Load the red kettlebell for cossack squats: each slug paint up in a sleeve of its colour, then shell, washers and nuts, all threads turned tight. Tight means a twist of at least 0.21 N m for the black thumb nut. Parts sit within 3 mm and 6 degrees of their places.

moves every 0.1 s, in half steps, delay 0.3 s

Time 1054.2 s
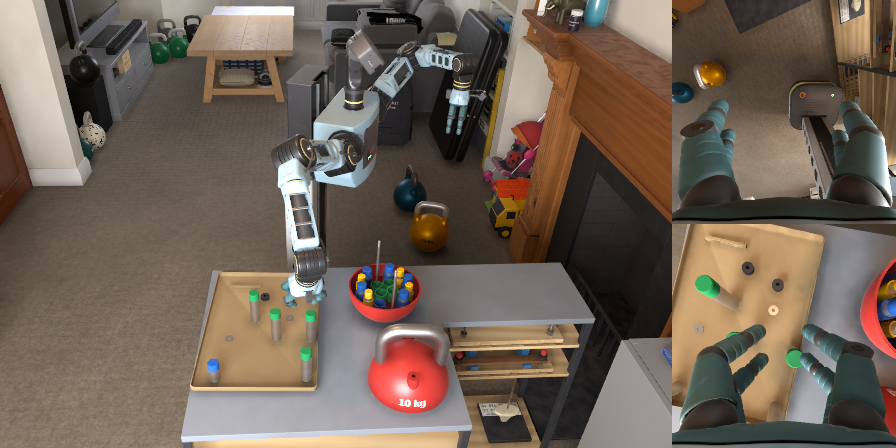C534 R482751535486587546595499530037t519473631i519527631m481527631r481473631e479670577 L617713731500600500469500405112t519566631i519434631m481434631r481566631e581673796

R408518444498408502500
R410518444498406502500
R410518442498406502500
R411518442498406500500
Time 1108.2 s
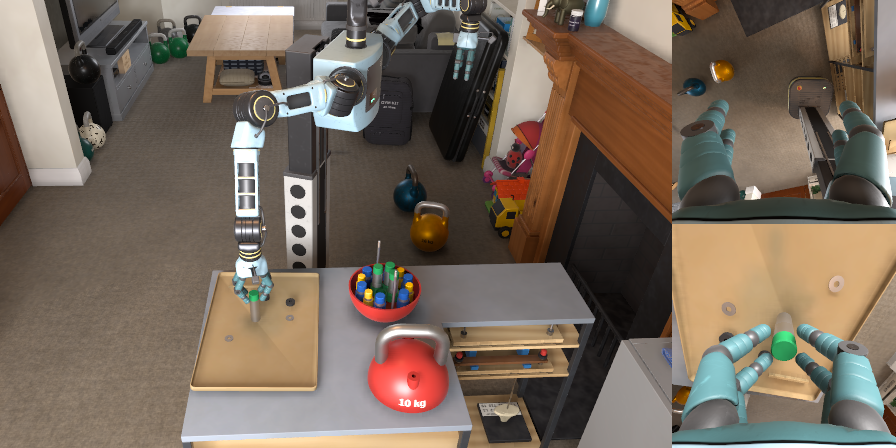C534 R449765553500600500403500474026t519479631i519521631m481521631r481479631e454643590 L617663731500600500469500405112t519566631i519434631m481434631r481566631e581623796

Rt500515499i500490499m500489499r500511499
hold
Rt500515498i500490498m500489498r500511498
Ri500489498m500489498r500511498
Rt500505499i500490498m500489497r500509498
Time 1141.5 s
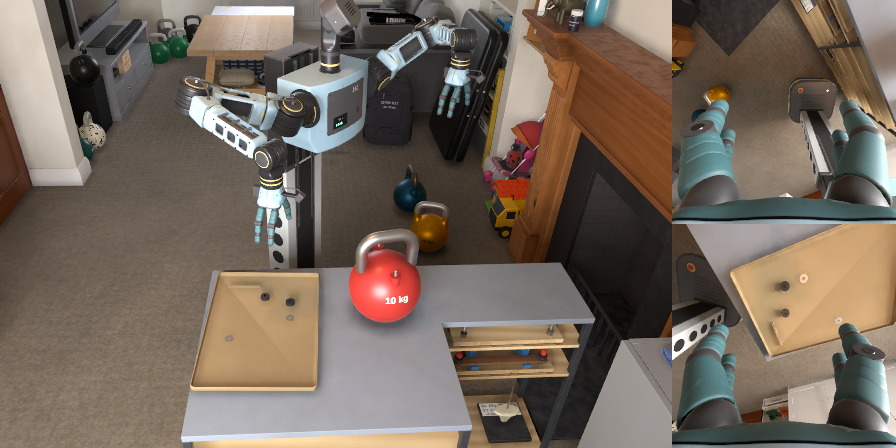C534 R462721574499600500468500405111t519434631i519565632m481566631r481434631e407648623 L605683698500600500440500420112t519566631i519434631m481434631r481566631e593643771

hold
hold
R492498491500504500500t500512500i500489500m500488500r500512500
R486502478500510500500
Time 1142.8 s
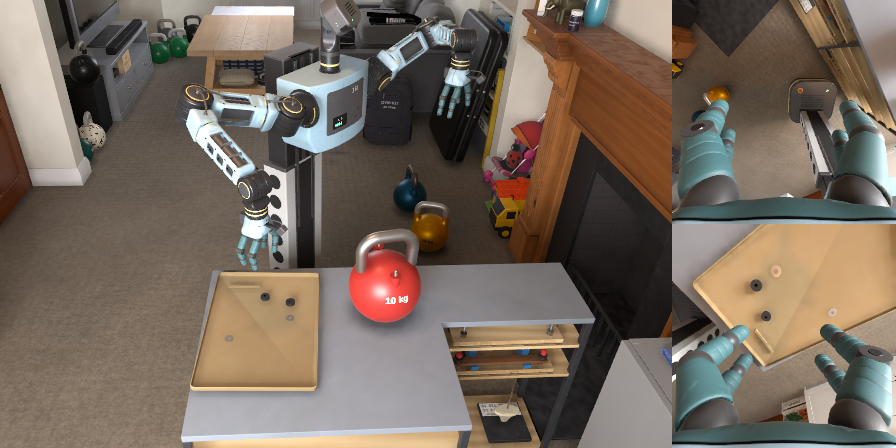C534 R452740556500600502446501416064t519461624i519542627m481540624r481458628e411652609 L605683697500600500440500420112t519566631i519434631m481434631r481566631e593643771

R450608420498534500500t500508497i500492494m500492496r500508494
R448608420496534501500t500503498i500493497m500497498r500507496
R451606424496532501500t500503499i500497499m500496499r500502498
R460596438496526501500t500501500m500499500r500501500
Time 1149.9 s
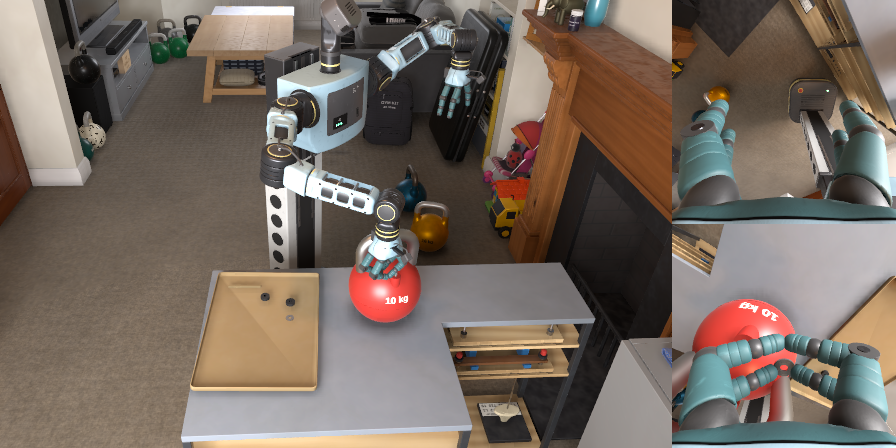C534 R540737542500600500418500443000t519494609i519507609m481514610r481486610e470672572 L605683697500600500440500420112t519566631i519434631m481434631r481566631e593643771

hold
R498504500
hold
hold
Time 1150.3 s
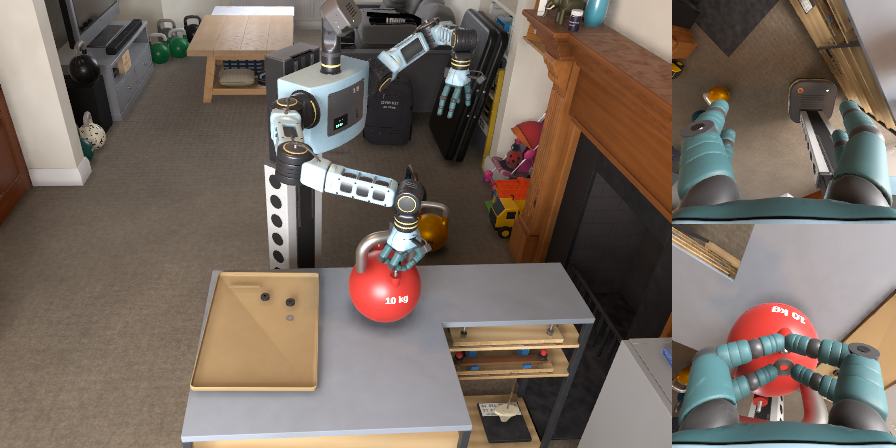C534 R550735546500600500418500443000t519494609i519507609m481514610r481486610e478671573 L605683697500600500440500420112t519566631i519434631m481434631r481566631e593644771

R498500502
hold
hold
hold
hold
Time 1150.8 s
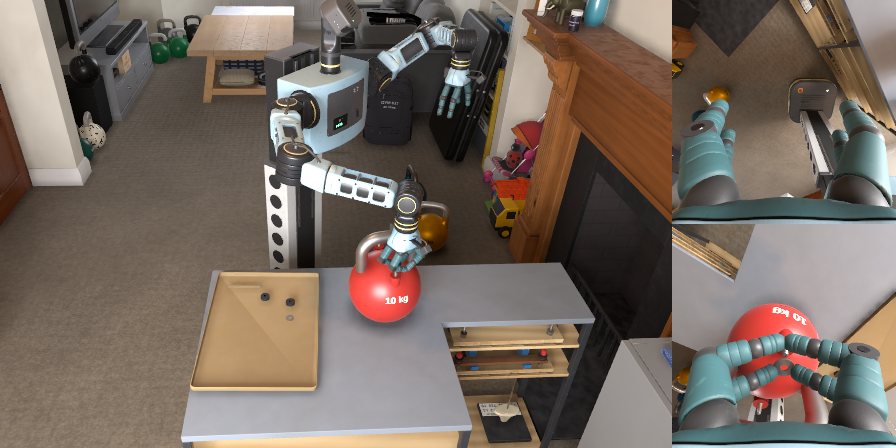C534 R550736546500600500418500443000t519494609i519507609m481514610r481486610e478671573 L605683697500600500440500420112t519566631i519434631m481434631r481566631e593644771

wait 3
R498504498
R495512497
R495520497
R496524499
R498522500
R500518500
R500514502
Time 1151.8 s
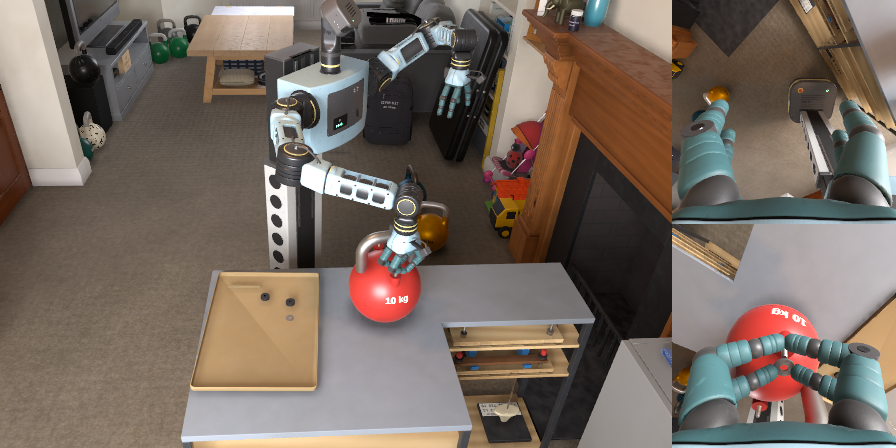C534 R549738545500600500418500443000t519494609i519507609m481514610r481486610e478672573 L605683697500600500440500420112t519566631i519434631m481434631r481566631e593644771

R498510502
R498506502
hold
hold
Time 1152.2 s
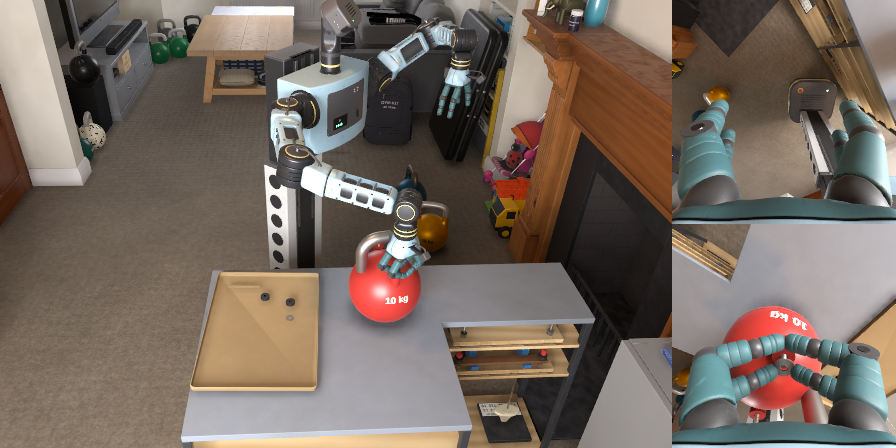C534 R550741545500600500418500443000t519494609i519507609m481514610r481486610e479674573 L605683697500600500440500420112t519566631i519434631m481434631r481566631e593644771

hold
R498504502
R498508502
R498512500
R498512500
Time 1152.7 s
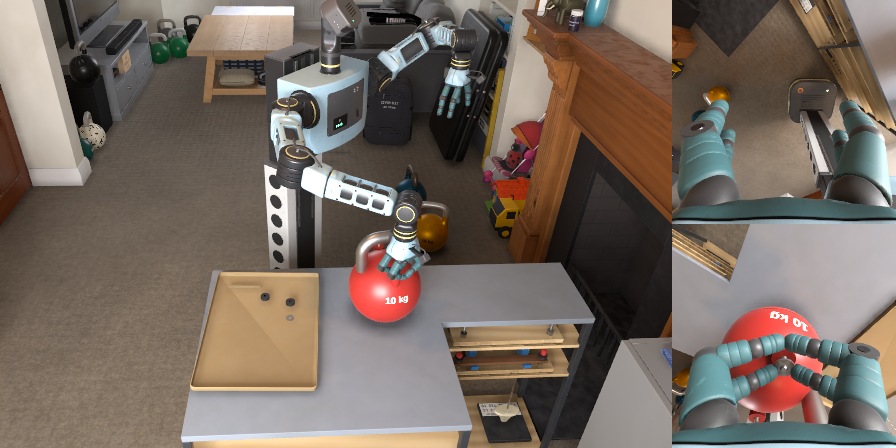C534 R549742545500600500418500443000t519494609i519507609m481514610r481486610e479674573 L605683697500600500440500420112t519566631i519434631m481434631r481566631e593644771

R498514500
R498512502
R498510502
R498504502
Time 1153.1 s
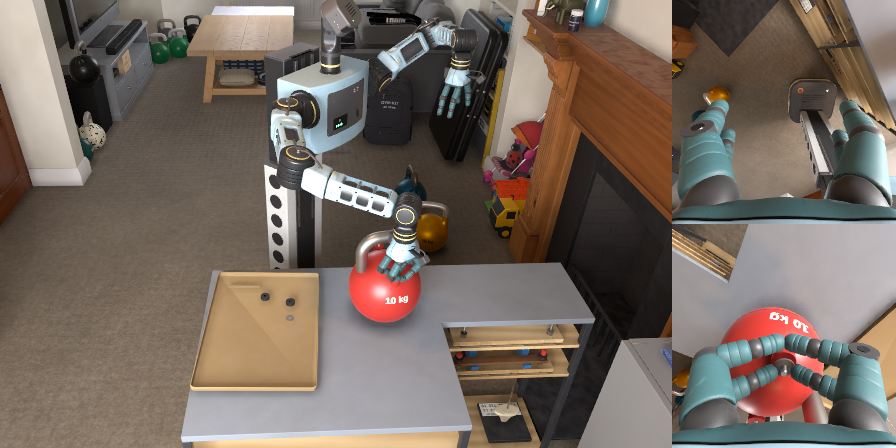C534 R549744545500600500418500443000t519494609i519507609m481514610r481486610e479675573 L605683697500600500440500420112t519566631i519434631m481434631r481566631e593644771

hold
hold
Rt500499500i500499500m500497498r500503498
Rt500494500i500505500m500501498r500499498
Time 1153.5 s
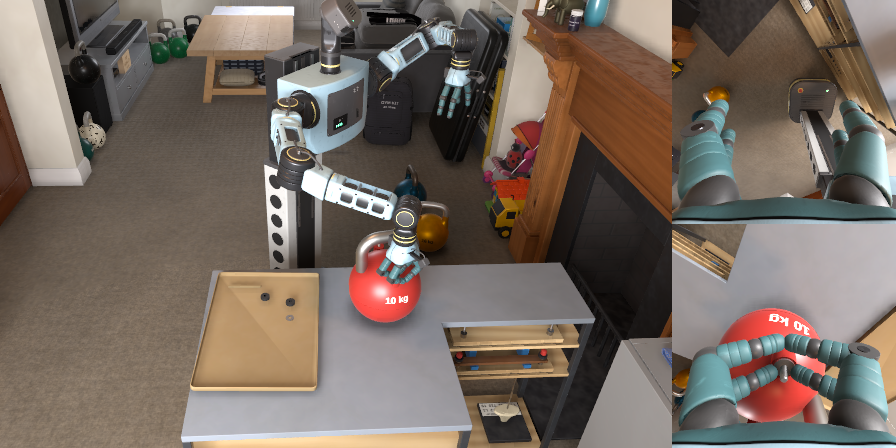C534 R549745545500600500418500443000t519494609i519507609m481514610r481486610e479675573 L605683697500600500440500420112t519566631i519434631m481434631r481566631e593644771

Rt500489500i500511500m500504499r500496499
Rt500488500i500512500m500506499r500495499
Rt500491500r500495500
Rm500503500
hold
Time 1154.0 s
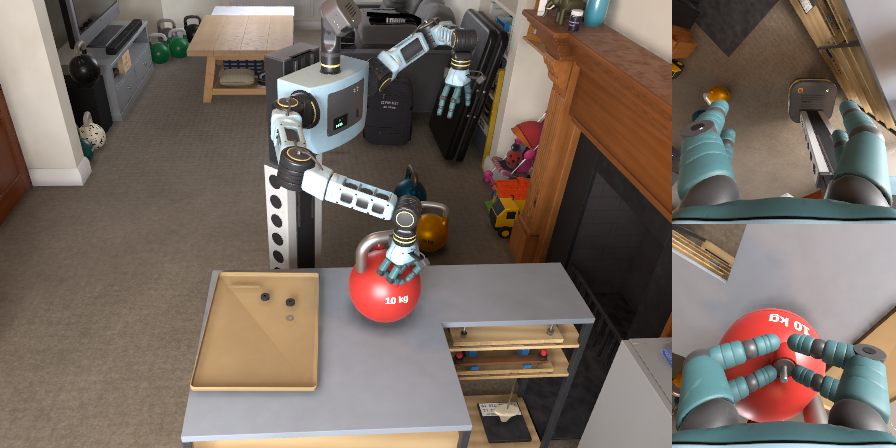C534 R549746545500600500418500443010t519487609i519513609m481516609r481484609e479675573 L605683697500600500440500420112t519566631i519434631m481434631r481566631e593644771

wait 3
R498486500
R498462500
R485444497
R462442491500498500500
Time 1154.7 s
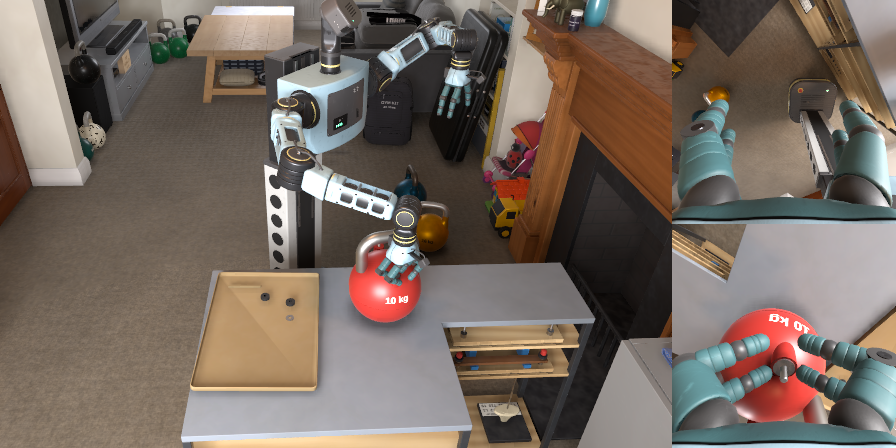C534 R549745545500600500418500443023t519480609i519520609m481520609r481480609e479675573 L605683697500600500440500420112t519566631i519434631m481434631r481566631e593644771

R431468481500496500500
R407508473500494500500
R392544466500492500500
R385564465500492500500
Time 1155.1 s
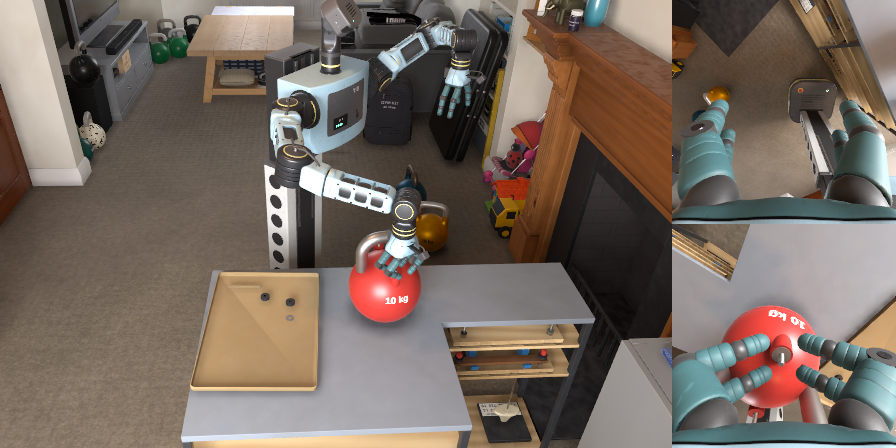C534 R547738544500600499418500442023t519480609i519520609m481520609r481480609e474672572 L606683697500600500440500420112t519566631i519434631m481434631r481566631e593644771

R384572469500492502500
R383572475500492502500
R382572488500492500500
R380572500500492500500
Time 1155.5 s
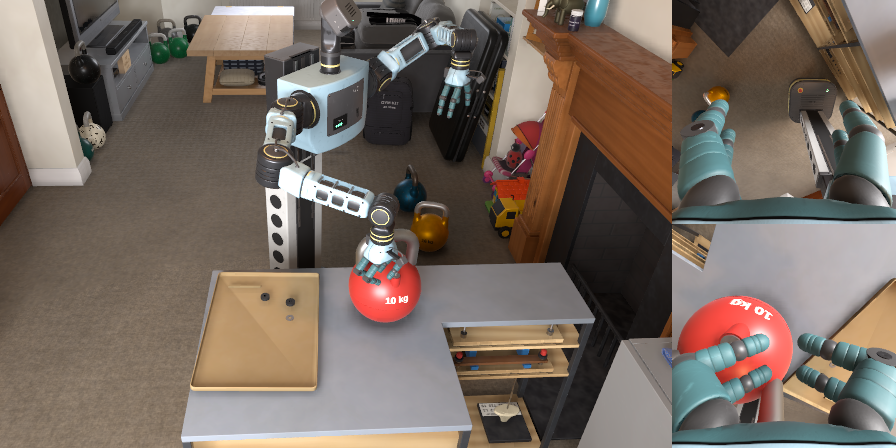C534 R532743540500600499420500440023t519480609i519520609m481520609r481480609e464673572 L605683697500600500440500420112t519566631i519434631m481434631r481566631e593644771

R381574515500492500500
R383574528500492500500
R387572538500492500500
R389570548500492500500
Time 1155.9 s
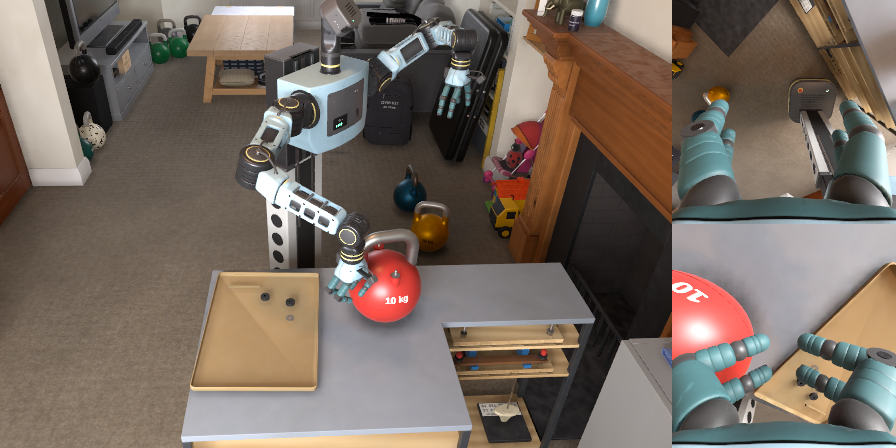C534 R514755537500600500423500436023t519480609i519520609m481520609r481480609e451675575 L605683697500600500440500420112t519566631i519434631m481434631r481566631e593644771

R390570554500492500500
R392570555500492500500
R404568551500492500500
R428562538502494500500
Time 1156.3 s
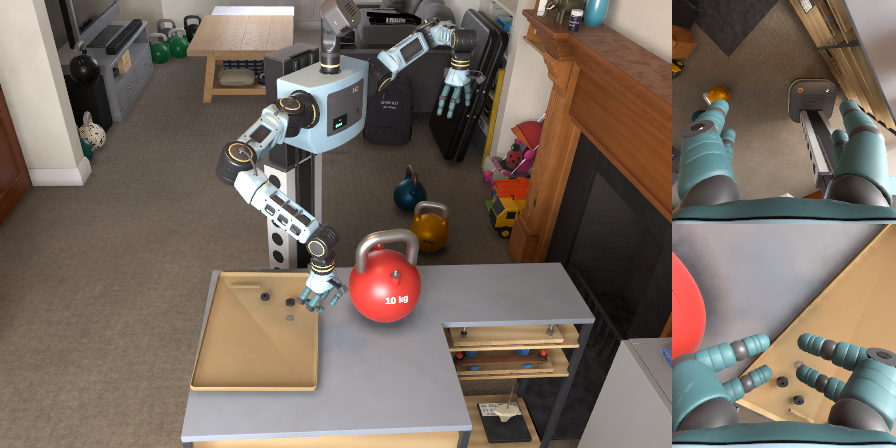C534 R495767541500600499426500433023t519480609i519520609m481520609r481480609e439675579 L605683697500600500440500420112t519566631i519434631m481434631r481566631e593644771

R454550525
R476534513
R491520506
hold
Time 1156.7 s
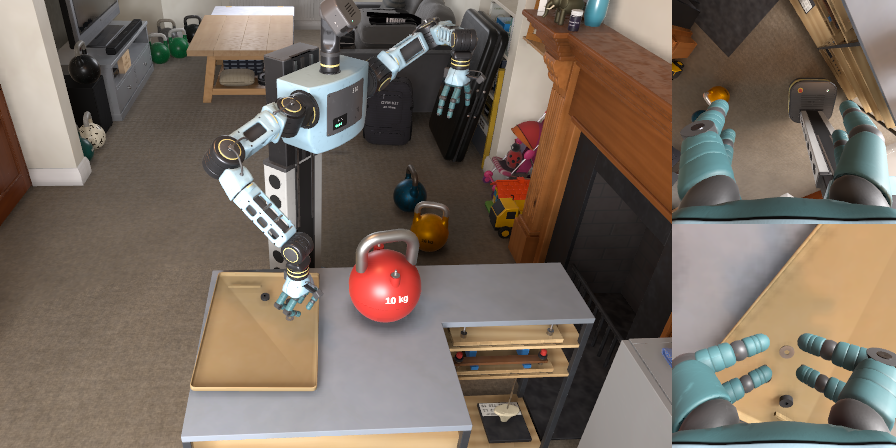C534 R480778549500600499429500429023t519480609i519520609m481520609r481480609e432674584 L605683697500600500440500420112t519566631i519434631m481434631r481566631e593644771

hold
hold
R500500502
hold
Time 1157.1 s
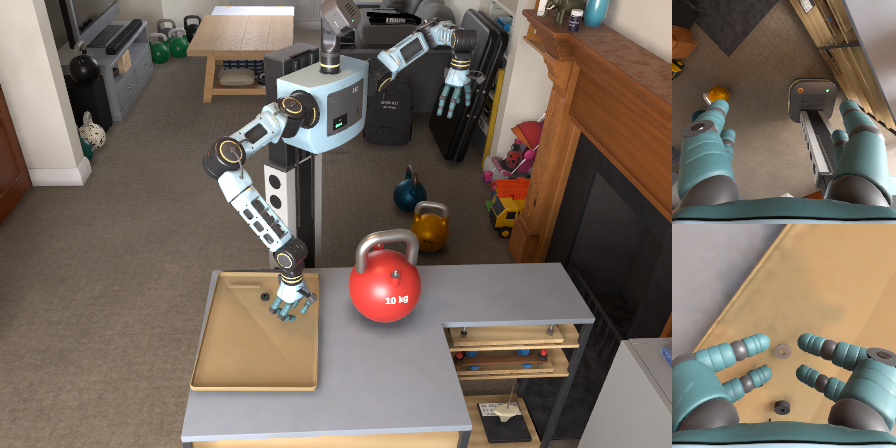C534 R477783551500600500430500429023t519480609i519520609m481520609r481480609e432674583 L605683697500600500440500420112t519566631i519434631m481434631r481566631e593644771

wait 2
R500512502
R503526504
R503536504
R501536504
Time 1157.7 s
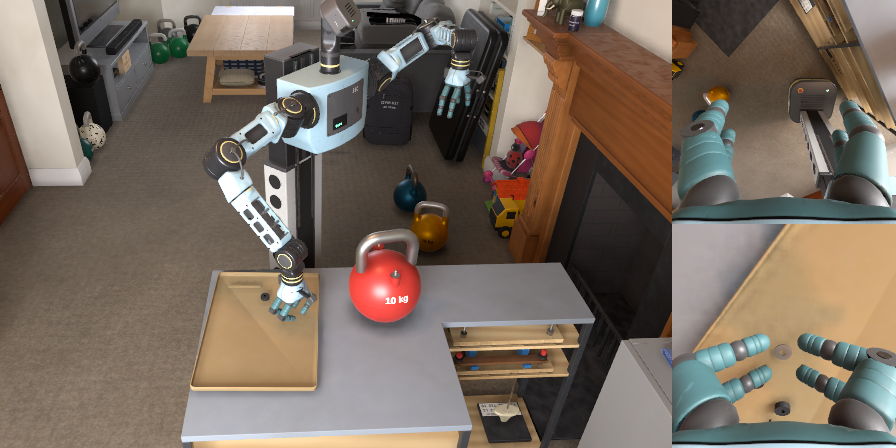C534 R477783551500600500429500429023t519480609i519520609m481520609r481480609e432675583 L605683697500600500440500420112t519566631i519434631m481434631r481566631e593644771

R500528502
R498520502
hold
hold
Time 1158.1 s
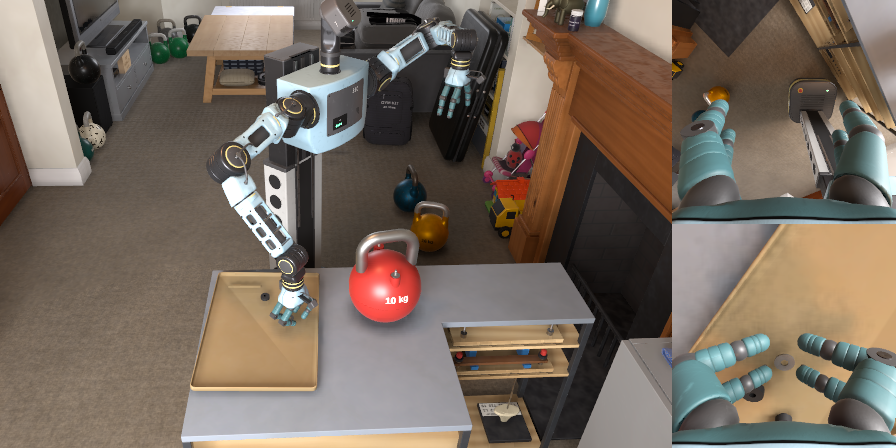C534 R477788551500600500429500429023t519480609i519520609m481520609r481480609e435677582 L605683697500600500440500420112t519566631i519434631m481434631r481566631e593644771

hold
hold
Rt500505500i500495500m500495500r500505500
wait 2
Rt500505500i500496500m500496500r500505500
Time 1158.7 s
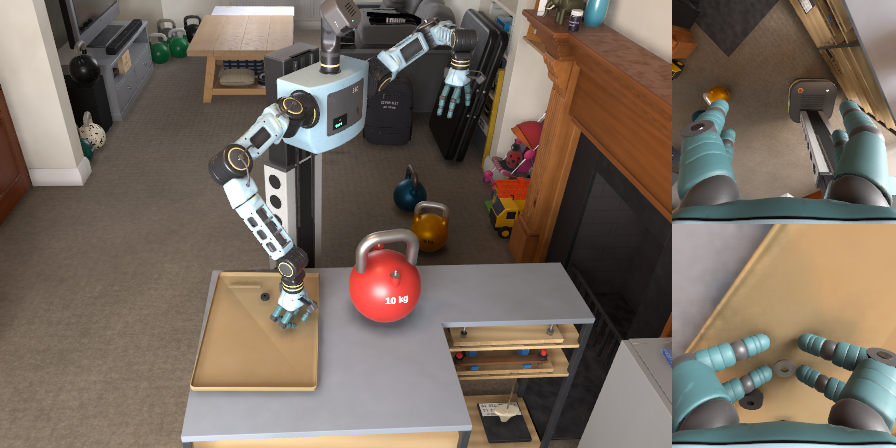C534 R477790551500600500429500429022t519481609i519519609m481519609r481481609e436678581 L605683697500600500440500420112t519566631i519434631m481434631r481566631e593644771

R500500500i500496501m500496501r500504501
Rt500505501i500496501m500496501r500504501
Rt500505500i500495500m500500501r500499500
Rt500505500i500495500
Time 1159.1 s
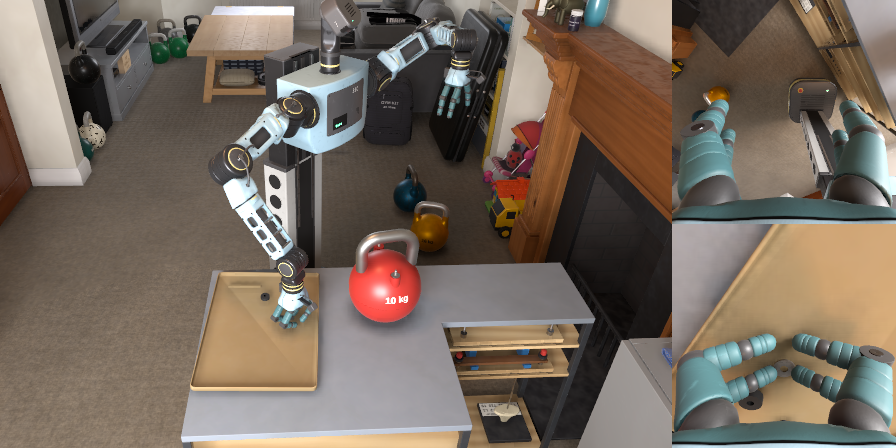C534 R477790551500600500429500429010t519487609i519513609m481514609r481486609e436678581 L605683697500600500440500420112t519566631i519434631m481434631r481566631e593644771

Rt500505500i500495500m500501499r500500499
Rt500504500i500495500m500501500
Rt500500499i500499499m500498499r500502499
Rt500502498i500497497m500494498r500505498
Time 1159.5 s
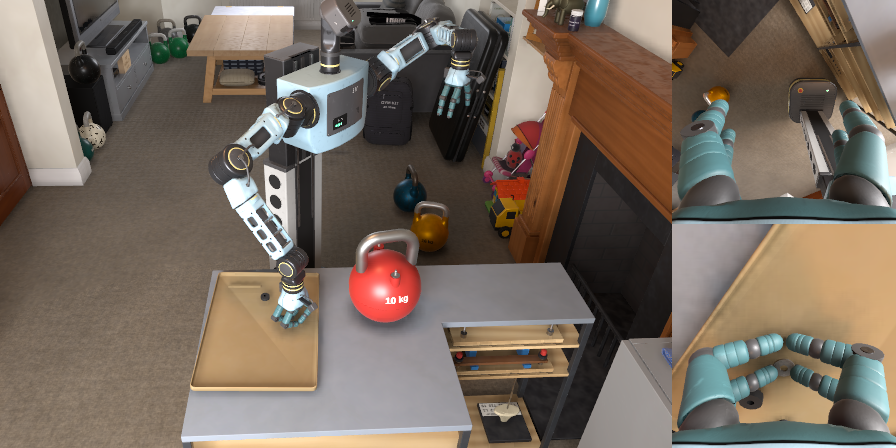C534 R477790551500600500429500429000t519492609i519509609m481514609r481485609e436678581 L605683697500600500440500420112t519566631i519434631m481434631r481566631e593644771

Ri500496497r500505498
hold
Ri500497498
hold
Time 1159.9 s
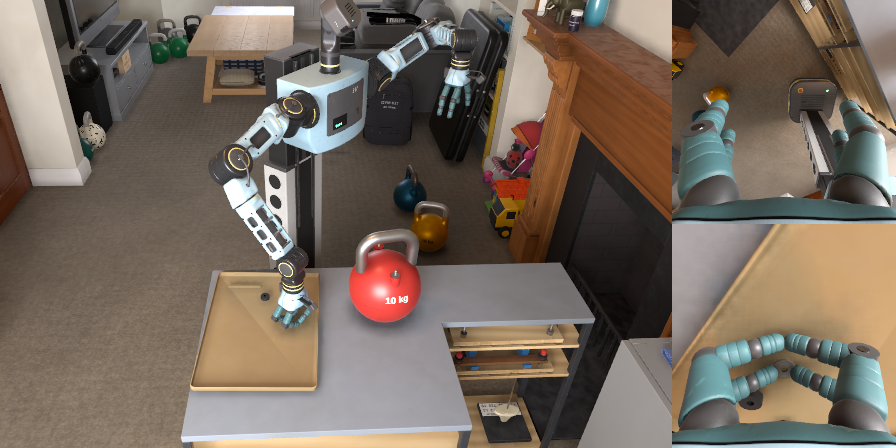C534 R477790551500600500430500429000t519494608i519507608m481514609r481486609e436678581 L605683697500600500440500420112t519566631i519434631m481434631r481566631e593644771

hold
R498494502
R498486502
R498478500t500501499i500499499m500496498r500504498
R500470502t500501500
R500454502
R500434502t500501500
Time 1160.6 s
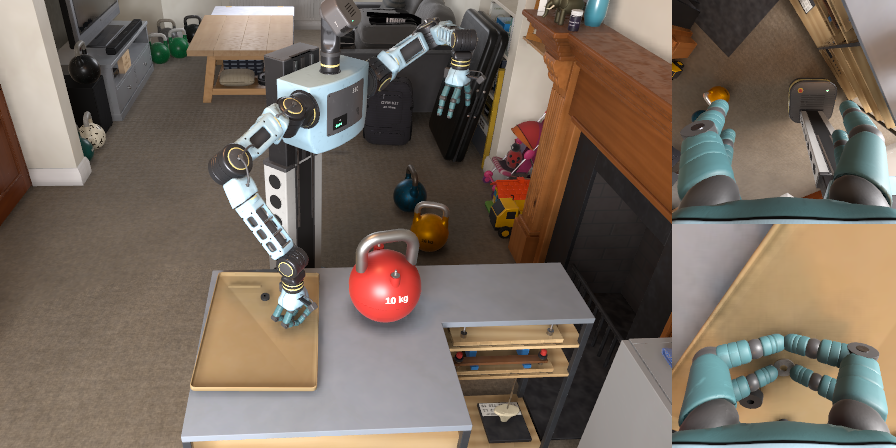C534 R477790551500600500430500429000t519494608i519506608m481513609r481486609e436677581 L605683697500600500440500420112t519566631i519434631m481434631r481566631e593644771

R500424500t500500499
R500422500
R498424502
R498426502t500501500
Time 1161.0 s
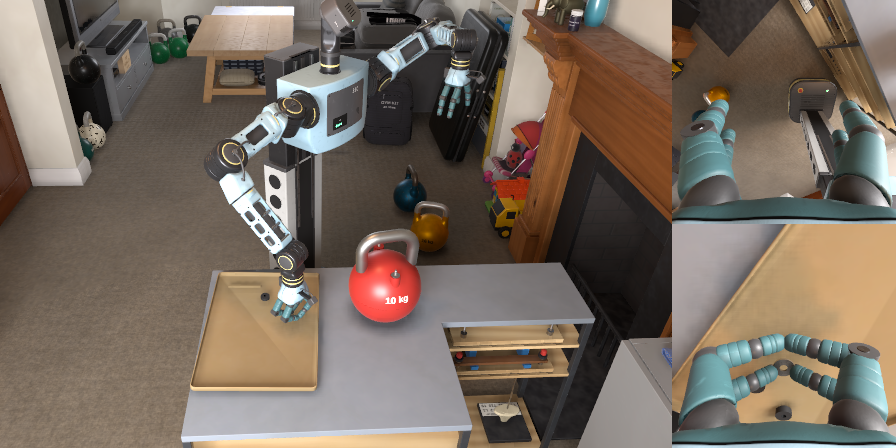C534 R477782551500600500429500429000t519494609i519507608m481513610r481486609e431673584 L605683697500600500440500420112t519566631i519434631m481434631r481566631e593644771

R498426502
R500424502500498500500e472488524 Le502500500
R505420507500494500500e474492523
R511416514500490500500e476496523
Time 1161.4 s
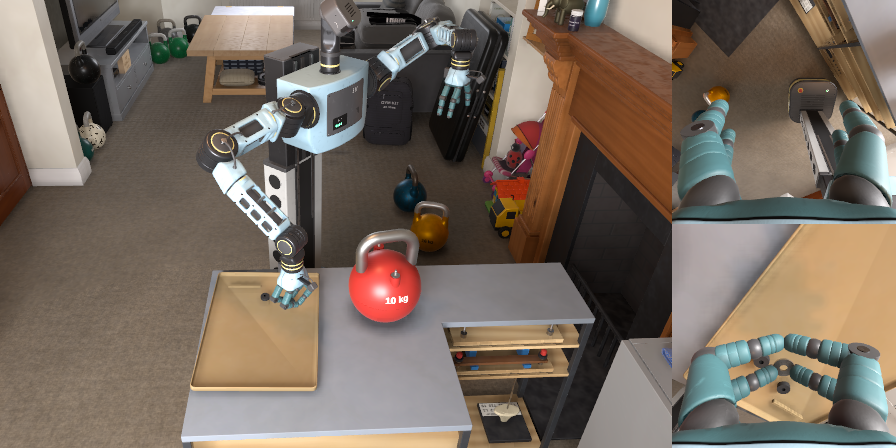C534 R477771551500600500429500429000t519493608i519507608m481513610r481486609e427670587 L605683697500600500440500420112t519566631i519434631m481434631r481566631e593644771

R521414526500478502500
R534412540500466502500
R552416561500448502500
R568424581500434500500
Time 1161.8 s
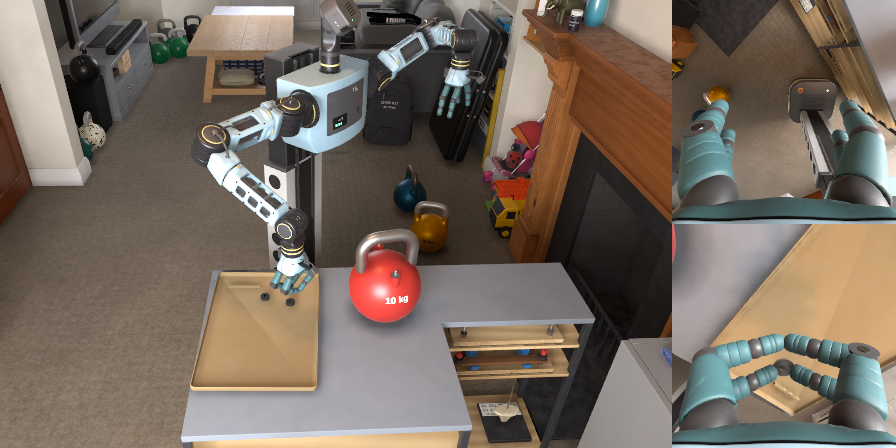C534 R478757552500600500432500427000t519494609i519507608m481513610r481486609e421668592 L605683697500600500440500420112t519566631i519434631m481434631r481566631e593644771

R579438595500420500500
R589448601502412500500
R594454600502408500500
R600456595502406500500
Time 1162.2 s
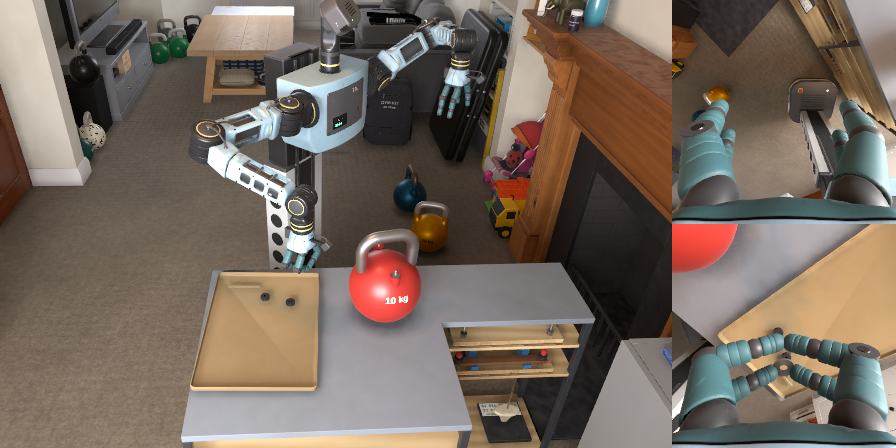C534 R485745560500600499451499413000t519494609i519507608m481513610r481486609e420667593 L605683697500600500440500420112t519566631i519434631m481434631r481566631e593643771

R603456582502404500500
R607458569502404500500
R612458552502404500500
R615458539500404500500e619510441
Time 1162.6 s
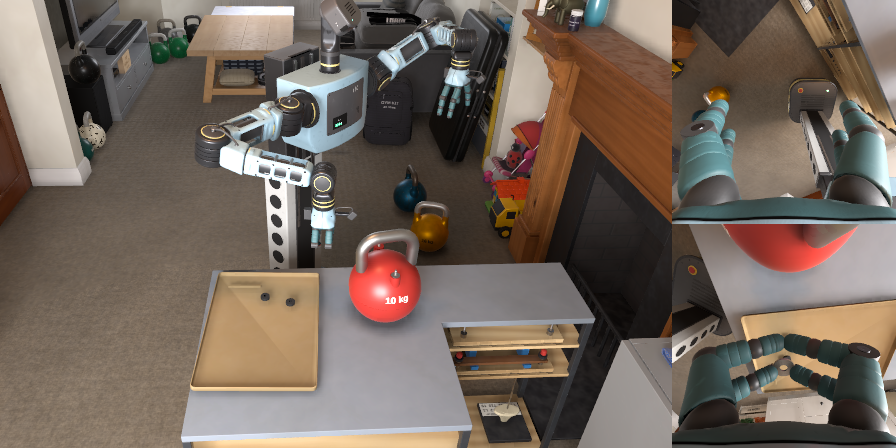C534 R500737575500600499497499400000t519494609i519507608m481513609r481486609e425668588 L605683697500600500440500420112t519566631i519434631m481434631r481566631e593643771

R619456528500404500500
R618460522500406500500
R609486516500414500500
R592516513500426498500
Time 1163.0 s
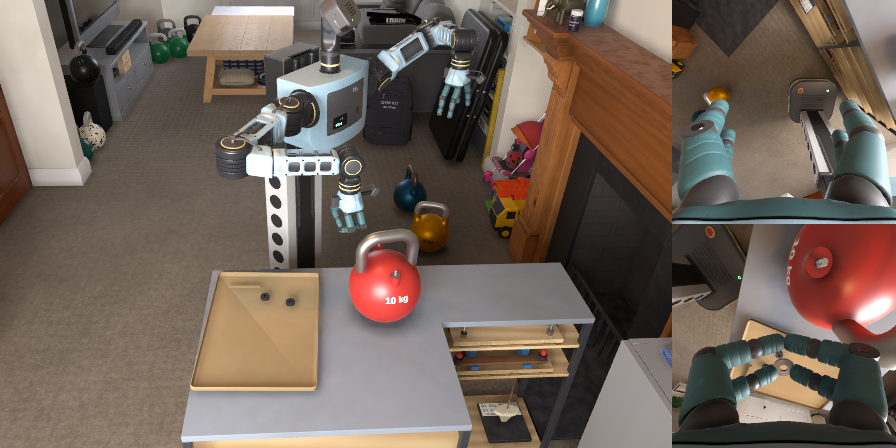C534 R520729585500600500555500416000t519494609i519507608m481513609r481486609e447671576 L605683697500600500440500420112t519566631i519434631m481434631r481566631e593643771

R561546509500450498500
R531560504500472498500
R511552502
R500534500
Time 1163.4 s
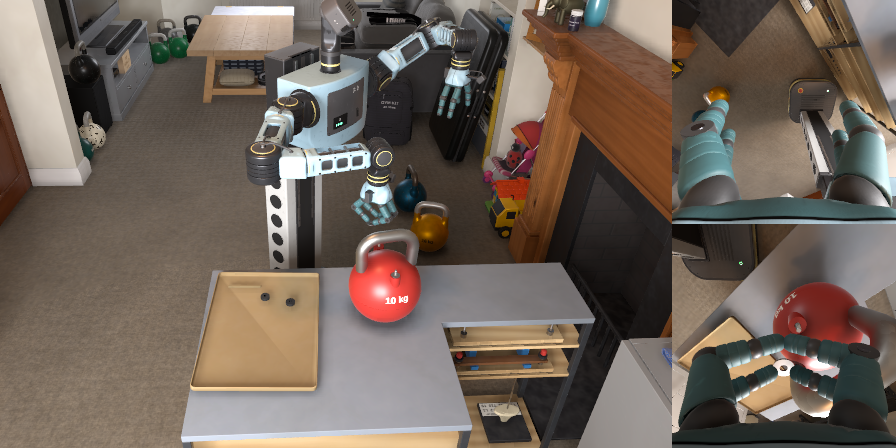C534 R536727587499600500584501446000t519494609i519507608m481513610r481486609e461672573 L606683697500600500440500420112t519566631i519434631m481434631r481566631e593644771

R498516500
R498508500
hold
hold
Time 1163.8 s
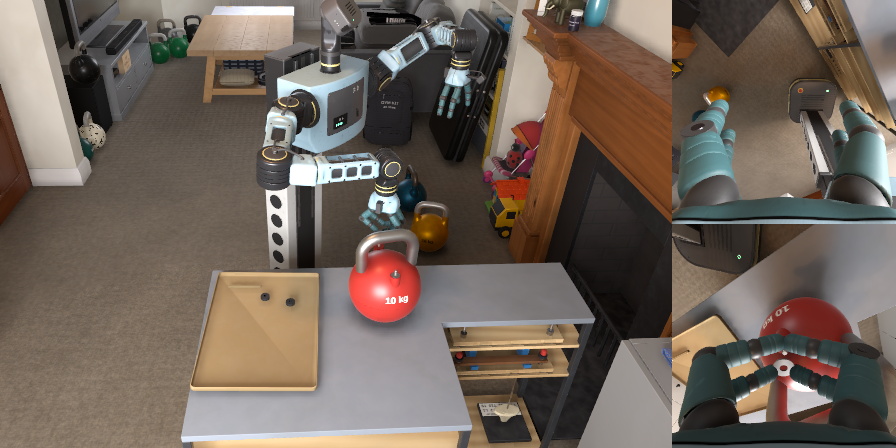C534 R540735588499600500590500457000t519494609i519507608m481513609r481486609e465675572 L605683697500600500440500420112t519566631i519434631m481434631r481566631e593644771

hold
hold
hold
hold
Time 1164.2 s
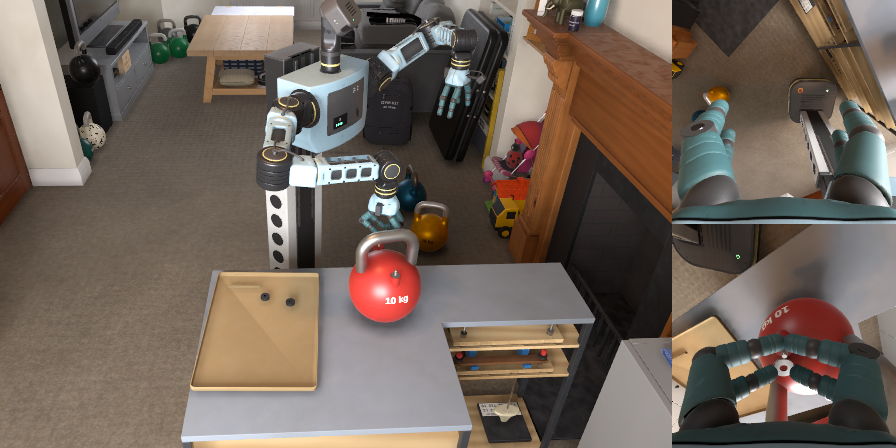C534 R540736588500600500590500457000t519494609i519507608m481513609r481486609e465675572 L605683697500600500440500420112t519566631i519434631m481434631r481566631e593644771

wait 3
R500506500
R500512498
R500520498
R498524498
R498522500
R498518502
R498514502
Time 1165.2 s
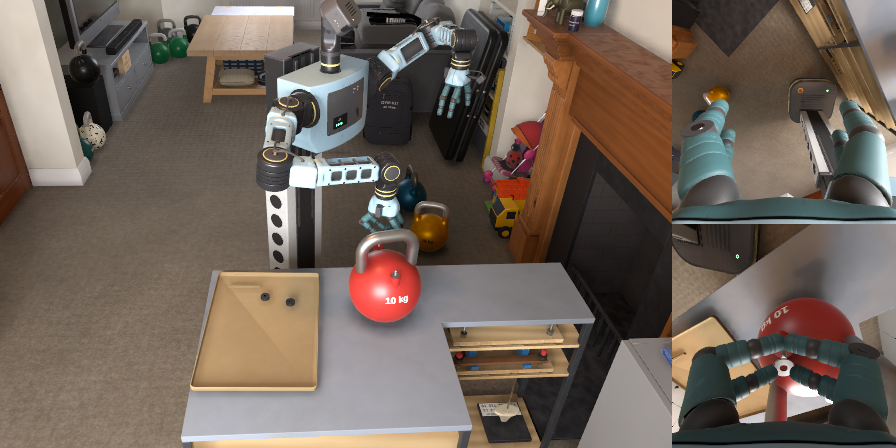C534 R540738587500600500590500457000t519494609i519507608m481513609r481486609e465676572 L605683697500600500440500420112t519566631i519434631m481434631r481566631e593644771

R498512502
hold
hold
hold
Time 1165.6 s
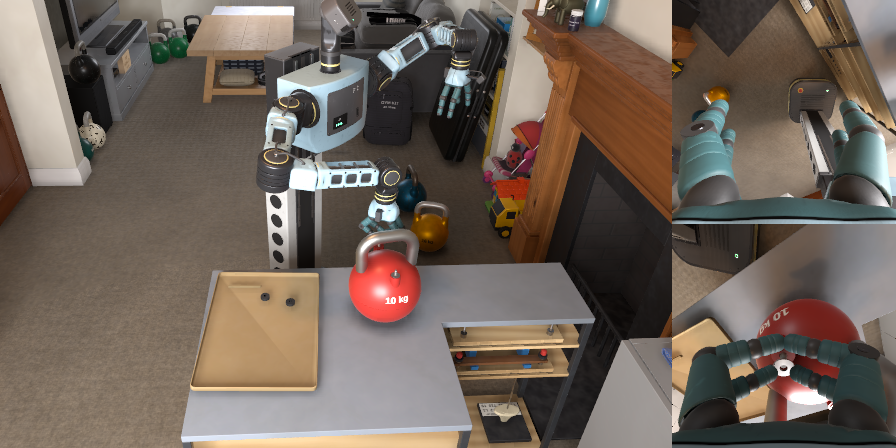C534 R540741587500600500590500457000t519494609i519507608m481513609r481486609e466677573 L605683697500600500440500420112t519566631i519434631m481434631r481566631e593644771

hold
R498504500
R498508500
R498512500
R498514500
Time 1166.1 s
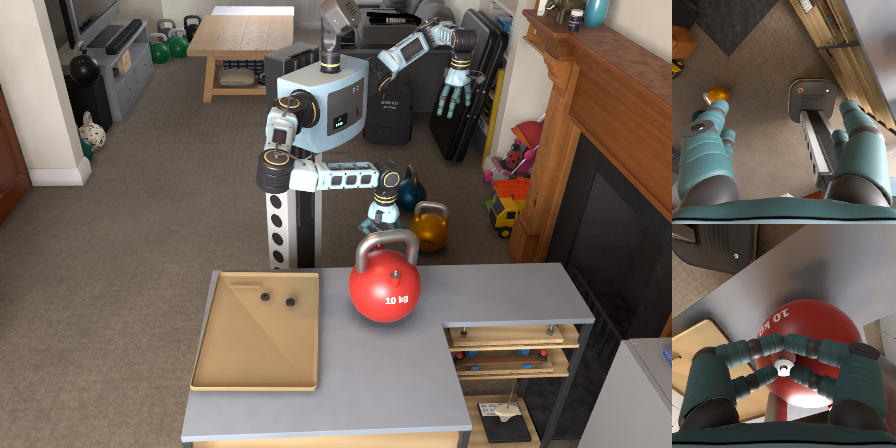C534 R540742587500600500590500457000t519494609i519507608m481513609r481486609e466677573 L605683697500600500440500420112t519566631i519434631m481434631r481566631e593644771

R498514500
R498514500
hold
hold
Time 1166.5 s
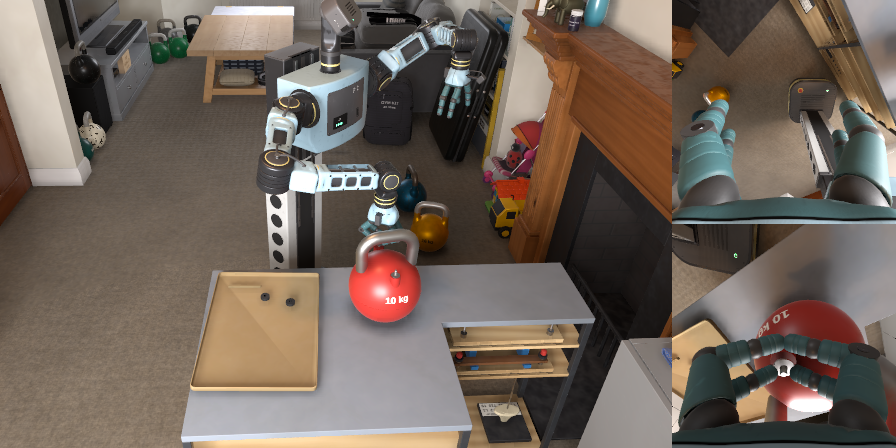C534 R540744587500600500590500457000t519494609i519507608m481513609r481486609e466678573 L605683697500600500440500420112t519566631i519434631m481434631r481566631e593644771

hold
hold
Rt500500499i500500499m500497498r500503498
Rt500494500i500505500m500501499r500499499
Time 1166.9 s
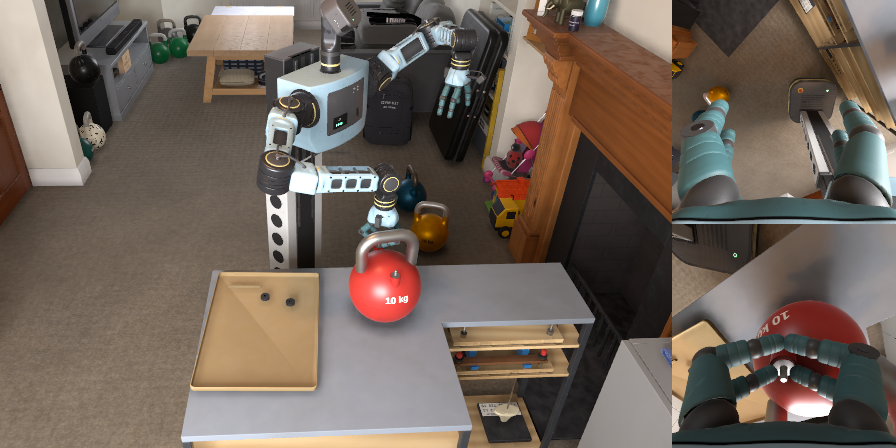C534 R540746587500600500590500457000t519494609i519507608m481513609r481486609e466678573 L605683697500600500440500420112t519566631i519434631m481434631r481566631e593644771

Rt500489501i500511501m500505500r500496500
Rt500487501i500512501m500507500r500494500
hold
hold
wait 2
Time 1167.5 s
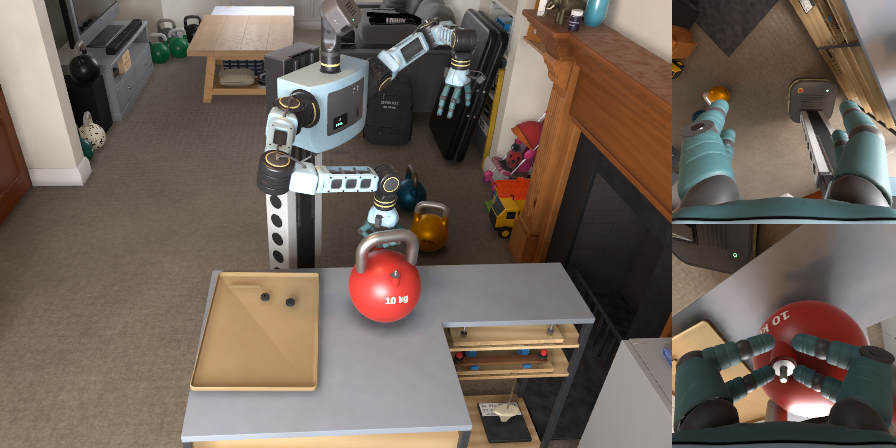C534 R540746587500600500590500457018t519483609i519517609m481518609r481482609e466678573 L605683697500600500440500420112t519566631i519434631m481434631r481566631e593644771

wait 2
R498488502
R498466502
R498444500
R498428500
R498420500
